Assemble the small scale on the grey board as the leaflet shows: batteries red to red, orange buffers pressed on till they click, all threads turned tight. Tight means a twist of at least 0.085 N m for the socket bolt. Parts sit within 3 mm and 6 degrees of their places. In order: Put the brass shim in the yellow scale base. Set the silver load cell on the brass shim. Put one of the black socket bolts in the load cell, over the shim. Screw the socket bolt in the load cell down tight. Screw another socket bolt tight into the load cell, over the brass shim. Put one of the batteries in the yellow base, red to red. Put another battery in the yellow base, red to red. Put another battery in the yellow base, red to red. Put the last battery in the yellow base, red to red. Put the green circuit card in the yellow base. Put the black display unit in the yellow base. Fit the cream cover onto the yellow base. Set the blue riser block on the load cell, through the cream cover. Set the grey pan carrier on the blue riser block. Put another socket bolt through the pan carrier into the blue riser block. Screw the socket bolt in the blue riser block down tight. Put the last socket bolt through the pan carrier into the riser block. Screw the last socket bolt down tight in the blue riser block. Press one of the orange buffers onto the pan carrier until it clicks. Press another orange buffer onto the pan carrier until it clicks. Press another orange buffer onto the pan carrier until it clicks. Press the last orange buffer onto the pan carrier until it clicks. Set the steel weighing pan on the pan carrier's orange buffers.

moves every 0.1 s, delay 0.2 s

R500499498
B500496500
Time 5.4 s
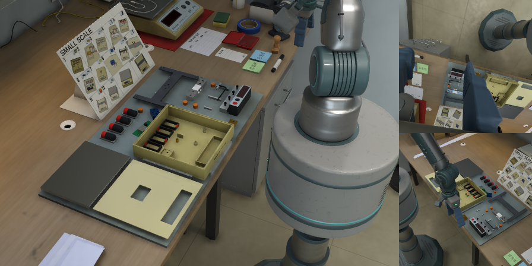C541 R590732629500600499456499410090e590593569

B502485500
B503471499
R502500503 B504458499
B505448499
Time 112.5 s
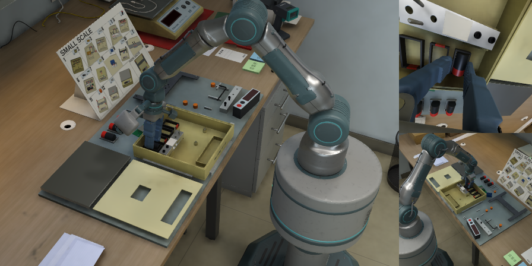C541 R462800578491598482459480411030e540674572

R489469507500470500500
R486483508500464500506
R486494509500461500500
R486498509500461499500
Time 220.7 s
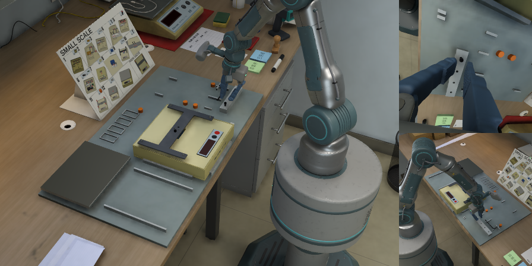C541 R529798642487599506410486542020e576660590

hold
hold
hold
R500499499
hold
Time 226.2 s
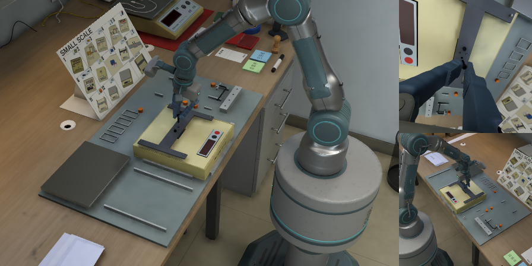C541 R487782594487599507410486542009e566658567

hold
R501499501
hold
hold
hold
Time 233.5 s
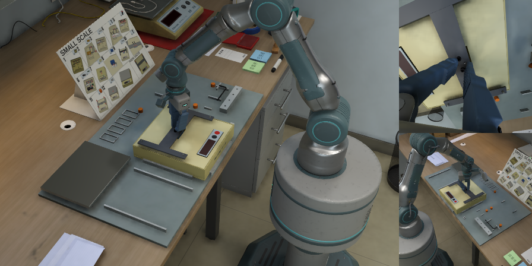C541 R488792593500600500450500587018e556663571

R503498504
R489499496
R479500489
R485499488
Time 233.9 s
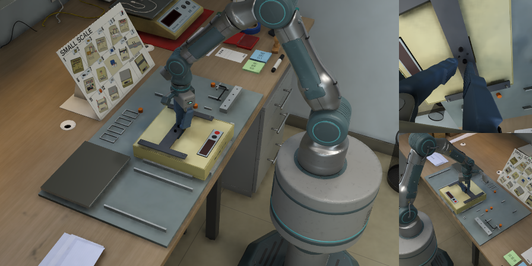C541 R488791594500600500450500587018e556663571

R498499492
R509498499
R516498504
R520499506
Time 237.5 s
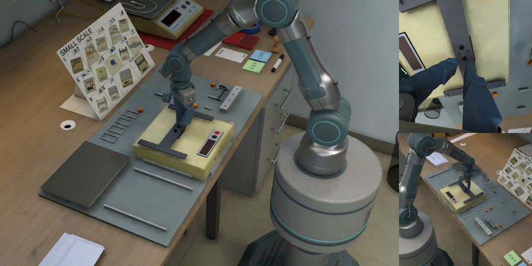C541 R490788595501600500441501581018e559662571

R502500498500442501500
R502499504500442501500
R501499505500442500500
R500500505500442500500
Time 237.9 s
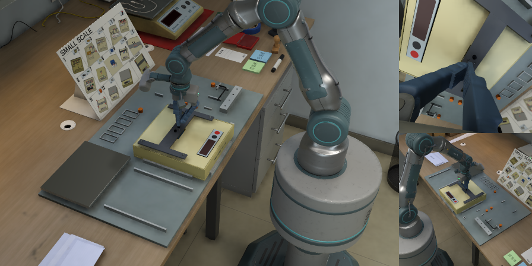C541 R490787592500600500400500500000e560661569

R499500505499442500500
R498499504499442500500
R497499502500442500500
R497499501500442500500
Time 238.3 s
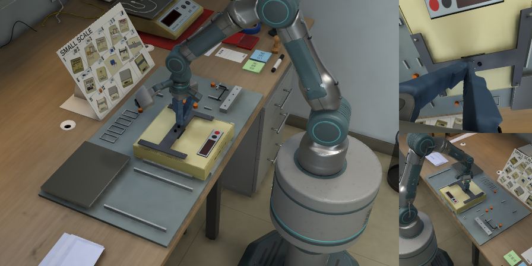C541 R489788594501600500435500424000e559662570

R497499501500442500500
R496500501500442500500
R496500499500441500500
R497500498500441500500
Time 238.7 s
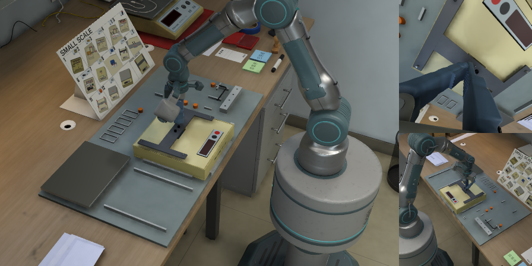C541 R487788594500600500516500401000e557662571

R498499497500442500500
R498499496500442500500
R498499495500442500500
R499500495500442500500
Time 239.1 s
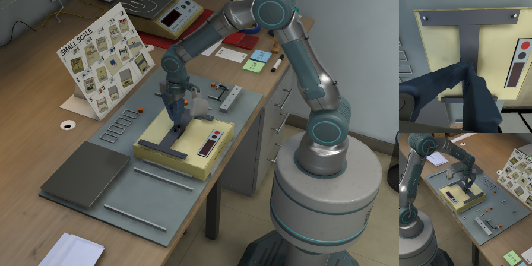C541 R486788593501600499586499449000e556663571

R501499496500442500500
R502499496501442500500
R503499496501442501500
R503500496500442500500
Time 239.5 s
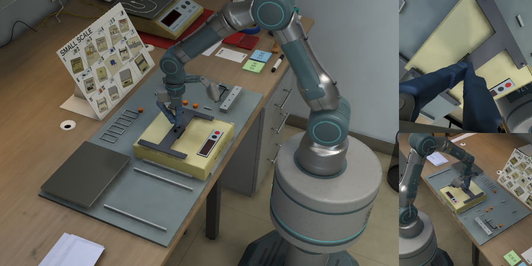C541 R485788591501600500595499533000e556663570

R504500497500446500500
R503504498500466500500
R502507499
R501507500
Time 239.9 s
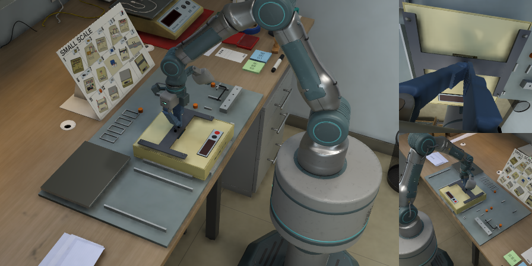C541 R486789590501600500549500587000e556663569

R501504500
R501503500
R501503500500500500500
hold
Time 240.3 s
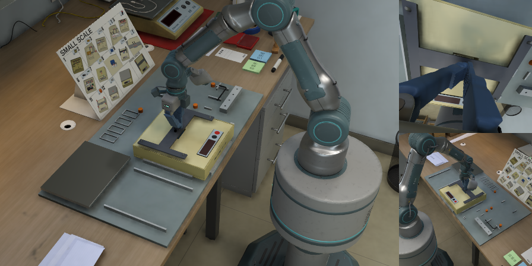C541 R486791590501600500548499588000e555663570

hold
R501510500
R501516500500504500500
R499518501500524500500
R498518502499545500500
R498518503499555500500
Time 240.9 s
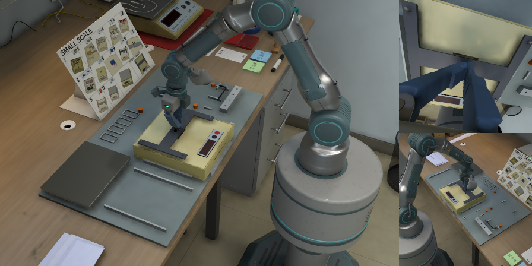C541 R486791590501600501553499585000e554664570

R499518504498557500500
R500518504498558500500
R501518504499558500500
R502518504499558500500
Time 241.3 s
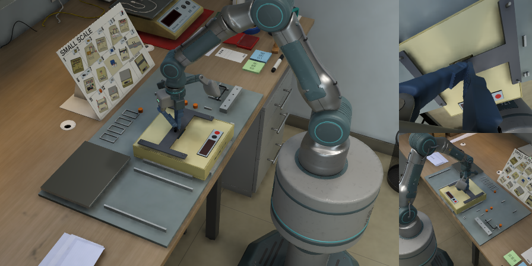C541 R485791591501600500597499522000e553665571

R502518504499558501500
R503518504500558500500
R505518503500558500500
R506518502500558500500
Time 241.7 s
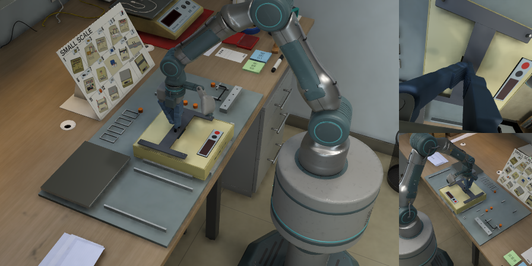C541 R485791593501600500587499451000e554665571

R506518502500558500500
R507518501500558500500
R507518499500558500500
R507518498500558500500
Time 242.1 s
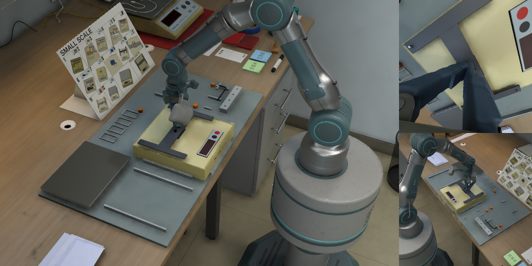C541 R487791594500600499512499401000e555664572

R507518497500558499500
R507518496500558499500
R506518494500558498500
R506518493500558498500
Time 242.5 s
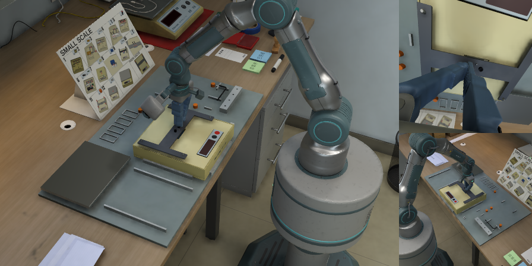C541 R488791594499600499434499425000e556663572

R505518492500558498500
R503518492500558498500
R501518491500557498500
R499518491499557498500
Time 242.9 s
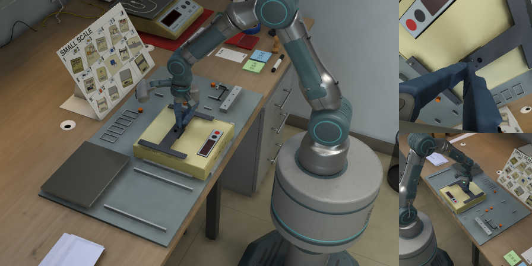C541 R490791593499600500400499499000e557662571

R497518491499558498500
R496518492499558498500
R494518493499558499500
R493518495498557499500
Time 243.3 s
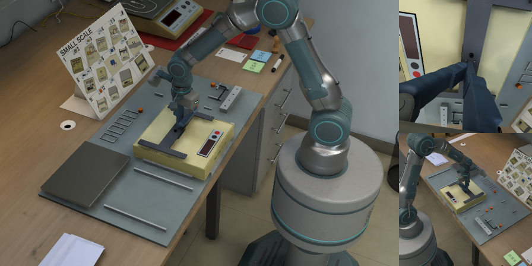C541 R490791591500600501432499574000e557663569

R493518497498553499500
R494518498499534500500
R496517499499514500500
R498511499
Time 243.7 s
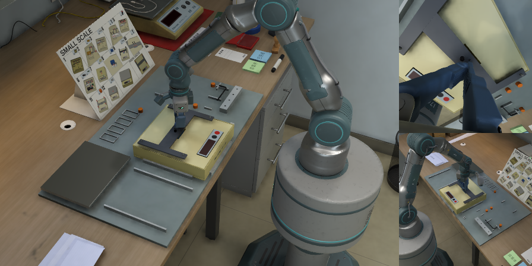C541 R488791590501600501503499600000e555663569

R498505499
R498503499
hold
hold
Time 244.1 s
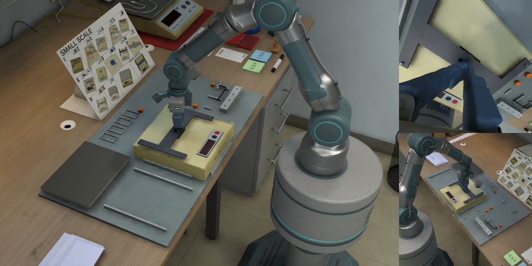C541 R488791590501600501509499600000e556663569

R501488501
R502475505500499500525
R508475523502498500500
R513487542505497500500
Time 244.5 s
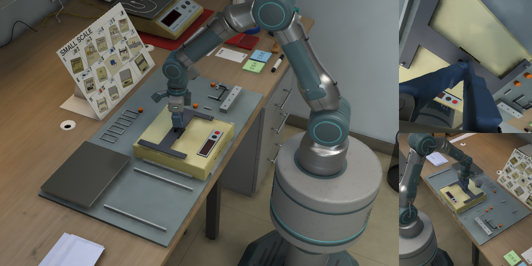C541 R487788590501600500508500600000e558662569

R516500554506496500500
R516507556506495500500
R516510557506495500500
R516510557507495500500
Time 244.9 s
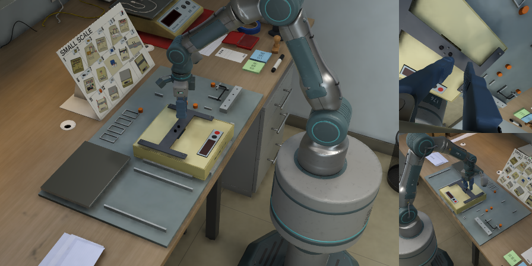C541 R492784608501600506503494600025e561661575

R516509556507496500500
R516511554507496500500
R514520548507496500500
R511528539506497500500
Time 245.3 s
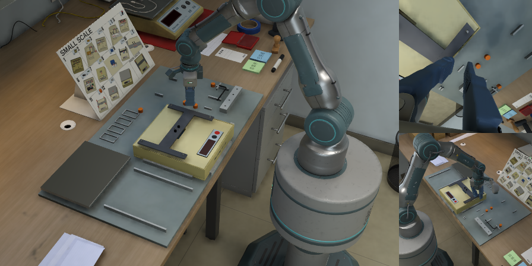C541 R499789632500599514496486599025e561664584

R506530523
R503526509502499501500
R501516501
R501505499
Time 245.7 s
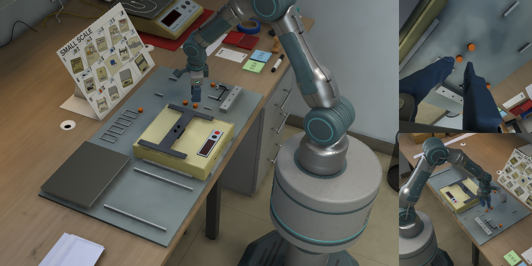C541 R502800646500598519492481598025e556670592

hold
hold
hold
hold
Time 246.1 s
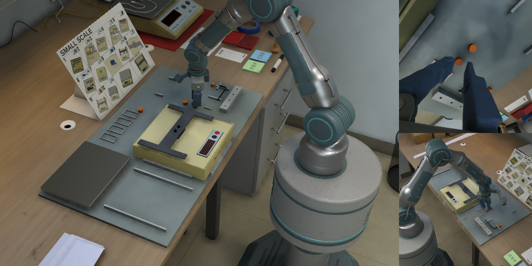C541 R502803646499598520492480598025e556670592

R500499499
hold
R500499499
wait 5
R501506499
R501513499
R501515499
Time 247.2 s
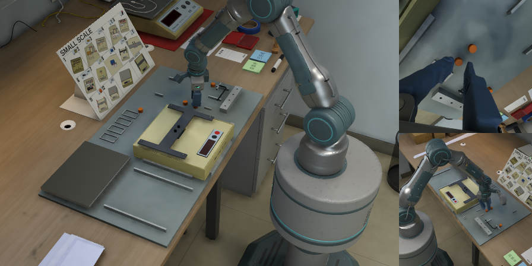C541 R502804646499598520492480598025e555671593

R500512499
R500507498
R501503498
hold
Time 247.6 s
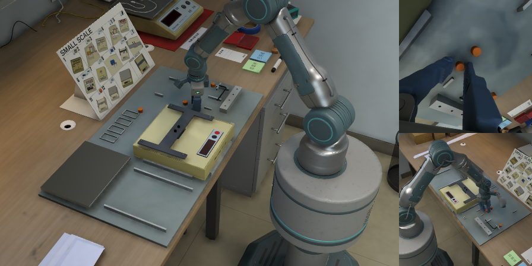C541 R502810645499598520492480598025e553673595

hold
R500499499500500500475
hold
hold
R501499500
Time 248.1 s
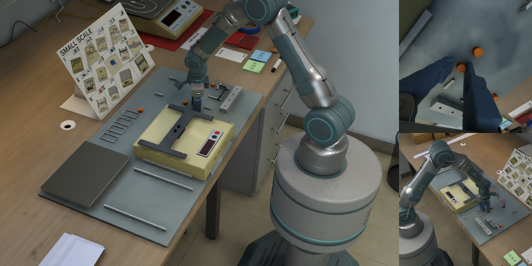C541 R502810645499598520492480598025e553673595

hold
hold
hold
hold
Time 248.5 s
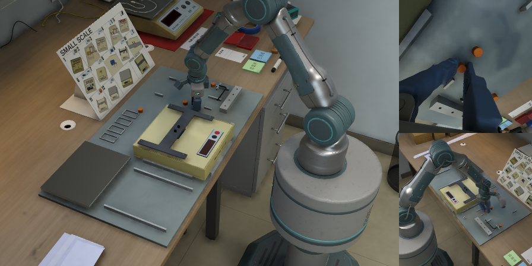C541 R502810645499598520492480598016e553673595

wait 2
R499485498
R496471495500499500500
R487463486500496500500
R477464477500494499500
R470467471501492499500
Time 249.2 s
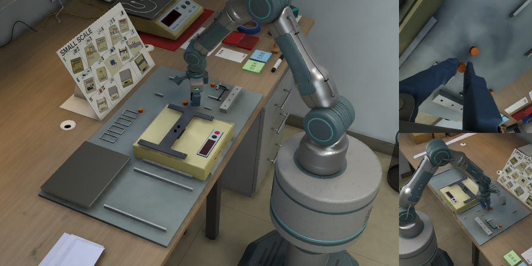C541 R500800643498598520489480597016e556669590

R467470469501491500500
R467472469500490500500
R469476471499491500500
R478491479500494501500
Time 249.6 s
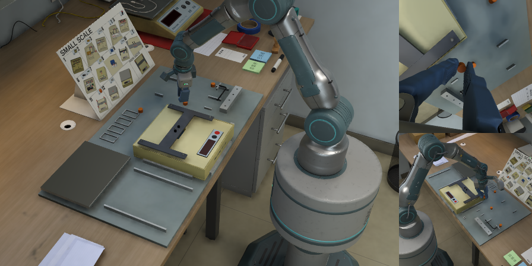C541 R486787630497598522477478595016e556666581

R488506488500497501500
R496509495
hold
hold
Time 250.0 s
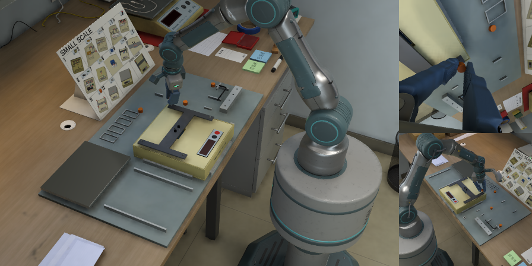C541 R480787624495598521471478593016e553666578

hold
hold
hold
R501499500
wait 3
R501498500
hold
hold
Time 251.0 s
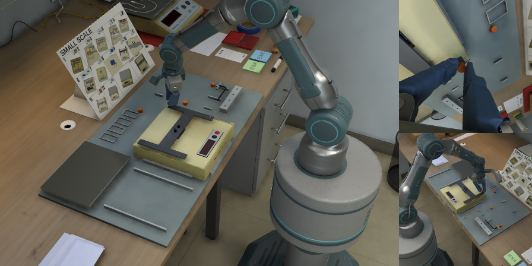C541 R480787624495598521471478593016e553667579

R501499500
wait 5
R501504499
R501508500501500500500
R501508500
R501505500
R501504499
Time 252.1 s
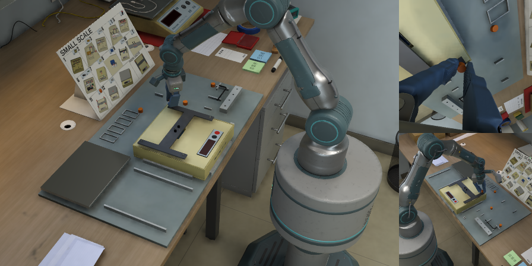C541 R480790625495597522471478593016e552668579

R501504499
hold
R501500500
hold
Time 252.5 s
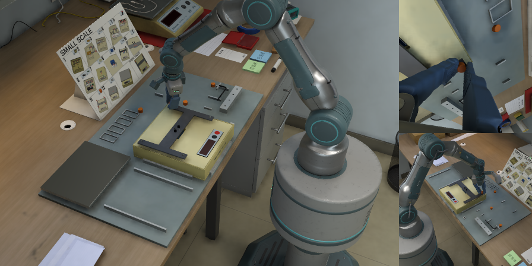C541 R480792624495597522471478593016e551668579

hold
R501503500
R501506500
R501507500
R501509500
hold
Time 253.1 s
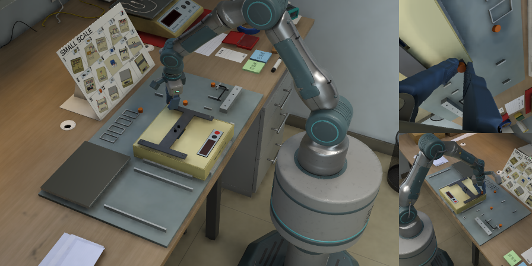C541 R480792624494597522471478593016e551668580

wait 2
R501502500
R501497500
R501496500
hold
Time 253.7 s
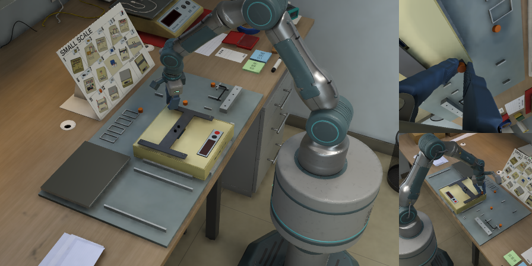C541 R480792624495597522471478593016e551669580

hold
R501496499500500500510
R501496499500500500508
hold
hold
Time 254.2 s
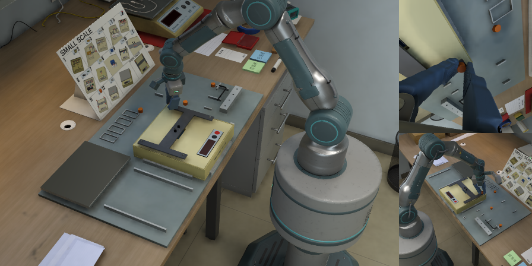C541 R480792625495597522471478593022e551668579

hold
R501499500
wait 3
R502487502
R504477506500502500500
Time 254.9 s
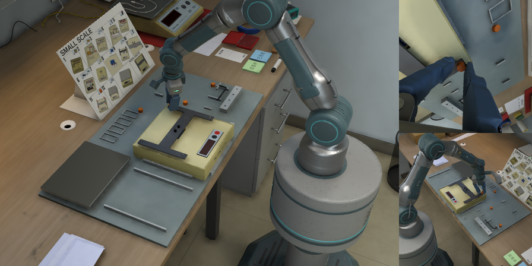C541 R480791625495597522471478593024e551668579

R510479518500508500500
R516490529499513500500
R519498536499516500500
R520503537499516500500
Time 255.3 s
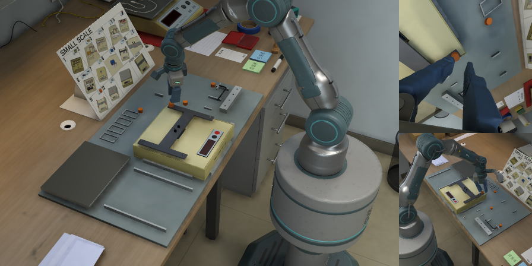C541 R483784632497598522481478596024e555666581

R519511534500515500500
R517520531500514500500
R513529522500510500500
R508533513500506500500
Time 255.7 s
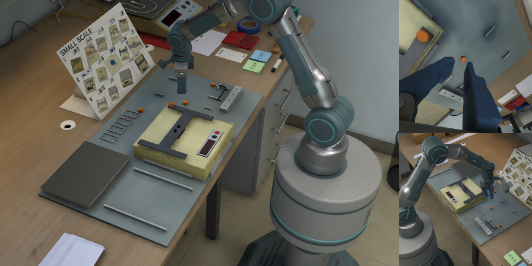C541 R491789647502598520503480598024e554670590

R504529505
R502522501501501500500
R501511499
hold
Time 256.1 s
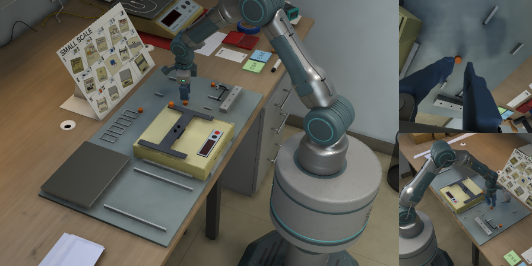C541 R493802651503598520509480598024e550675595

hold
R500499499
hold
hold
hold
